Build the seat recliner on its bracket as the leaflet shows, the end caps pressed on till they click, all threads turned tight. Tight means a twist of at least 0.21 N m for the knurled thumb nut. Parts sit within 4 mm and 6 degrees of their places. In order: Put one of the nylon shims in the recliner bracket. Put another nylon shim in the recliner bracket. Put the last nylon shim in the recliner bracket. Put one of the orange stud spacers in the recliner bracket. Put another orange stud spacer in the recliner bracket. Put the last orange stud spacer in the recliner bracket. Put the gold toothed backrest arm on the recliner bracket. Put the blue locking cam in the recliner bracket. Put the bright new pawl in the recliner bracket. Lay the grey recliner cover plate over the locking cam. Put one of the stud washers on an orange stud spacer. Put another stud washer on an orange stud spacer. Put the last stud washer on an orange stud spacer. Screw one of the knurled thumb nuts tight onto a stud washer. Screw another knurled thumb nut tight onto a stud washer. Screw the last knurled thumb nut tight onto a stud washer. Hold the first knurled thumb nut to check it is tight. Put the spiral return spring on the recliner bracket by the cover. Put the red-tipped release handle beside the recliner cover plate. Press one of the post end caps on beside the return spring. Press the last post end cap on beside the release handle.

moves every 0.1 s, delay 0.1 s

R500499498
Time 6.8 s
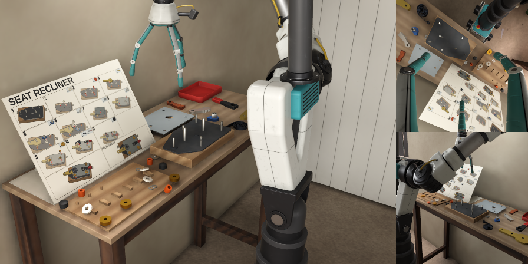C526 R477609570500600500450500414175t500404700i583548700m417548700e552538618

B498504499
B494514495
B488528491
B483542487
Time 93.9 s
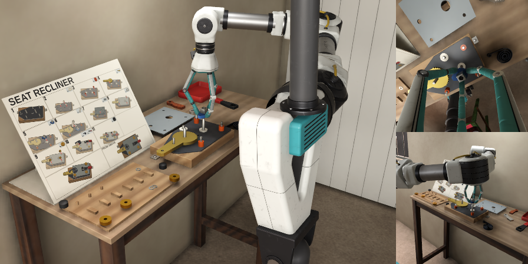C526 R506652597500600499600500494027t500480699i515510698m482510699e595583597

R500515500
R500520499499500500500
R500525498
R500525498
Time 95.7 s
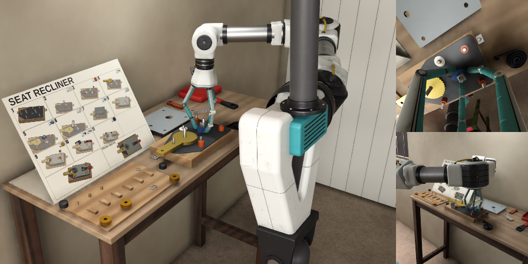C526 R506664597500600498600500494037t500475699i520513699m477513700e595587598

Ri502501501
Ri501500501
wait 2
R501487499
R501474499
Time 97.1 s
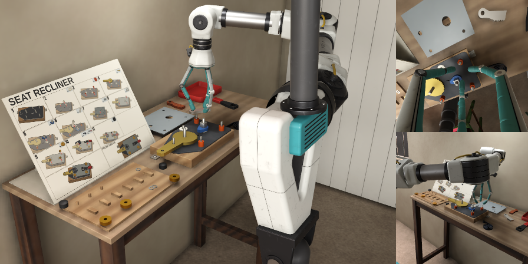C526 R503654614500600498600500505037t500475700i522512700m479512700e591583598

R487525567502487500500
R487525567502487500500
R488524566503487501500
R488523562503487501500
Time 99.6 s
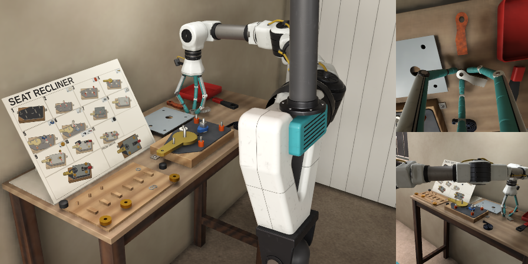C526 R496674652500600500595500531026t500481700i517510699m483509700e570591601

Rt500501500i496497500m505498500
Ri496498500m500500499
Rt500506498i494497498m506496498
Rt500515495i485492494m516491494
Rt500522492i477487489m526486489
R500497498t500522492i475486489m527484488
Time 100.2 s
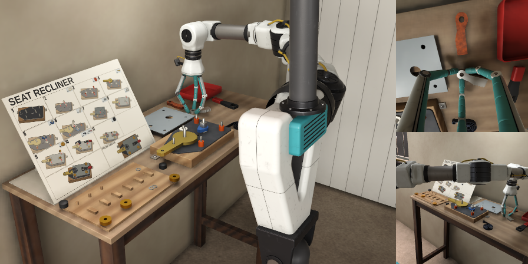C526 R496674652500600500595500531020t500485699i514508699m485509699e570591601

R500491498t500520493
R500483495500502500500e498492499
R499473484500509500500
R498467469500518500500i475487489m526483488
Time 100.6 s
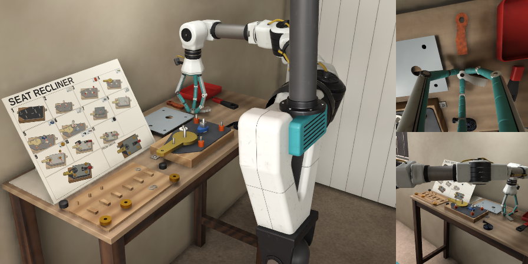C526 R496671652500600500596500530018t500486698i513507699m485510699e570588601

R496466453500527500500
R495469441500534500500
R494471435500538500500
R494473432500540500500t500518493i474488489
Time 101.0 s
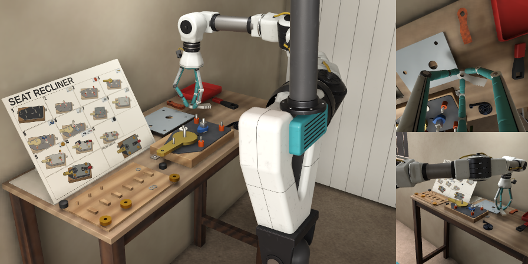C526 R494662638499600500600501501018t500486698i513507699m485510699e577584600

R494473431499539499500
R494475432499536499500e507488497
R495479438499536499500e502487497
R496486444499536500500
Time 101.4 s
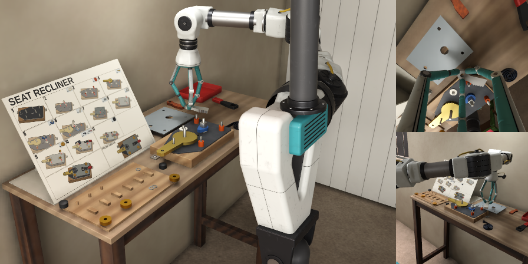C526 R492654617499600500592501460018t500487698i513508699m485510700e580580599

R496495451499534500500
R497505456499530500500
R497515468499521500500
R499520479499513500500t500517495i474488489
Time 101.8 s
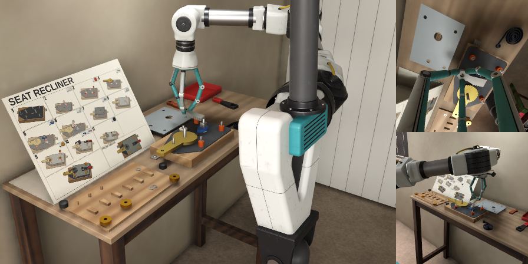C526 R490653602499600500572501430018t500487698i513508699m484510700e580578598

R500517489
hold
hold
Ri476488489m529484487
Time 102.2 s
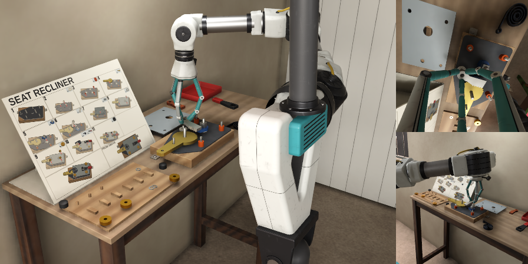C526 R490658598499600500566500425018t500487698i512509699m484509700e579580599

hold
hold
R499503500497495498500
R498507502495492497500
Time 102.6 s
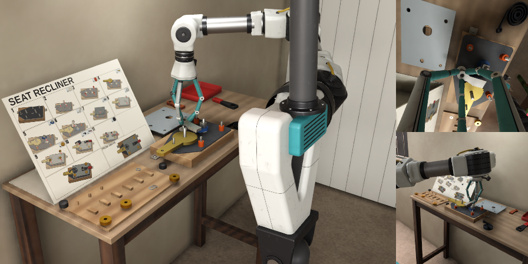C526 R490658598499600500566500425018t500487698i512509699m484509700e579580599

R498510502495492497500t499516494i476487489m529485487
R499511501
R500510499
R500510498
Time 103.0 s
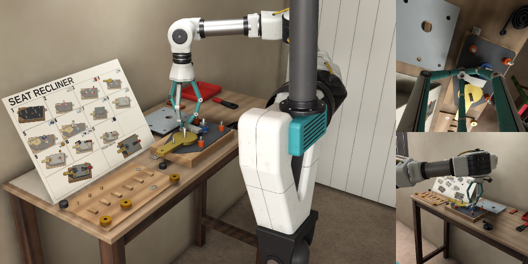C526 R490662599502600495571495430018t500487698i512508699m484509700e577581599

R500507499
hold
hold
hold
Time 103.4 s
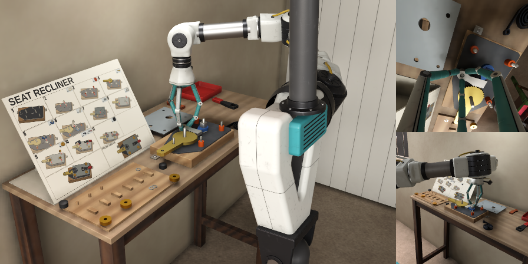C526 R489664599502600495572495430018t500487698i512508699m484509700e577582600

Rt500508497i487494495m515492494
Rt500499500i500500501m500500501
Ri501500500m499500500
Rt500499500i501501500m499501500
Rt500498500i501501499m499501499
Rt500497500i502501500m499501500
Rt500493500i506503500m496503499
Rt500493501m496502500
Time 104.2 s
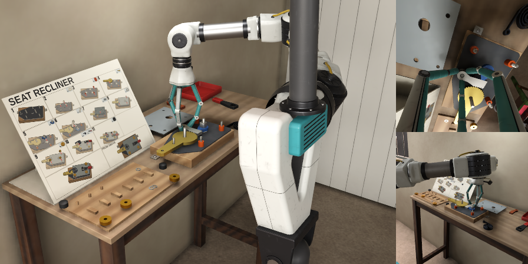C526 R489664599502600495572495430026t500482698i515510699m481511700e577582600

Rm498501500
Ri502500500
hold
hold
R500487498m501500500
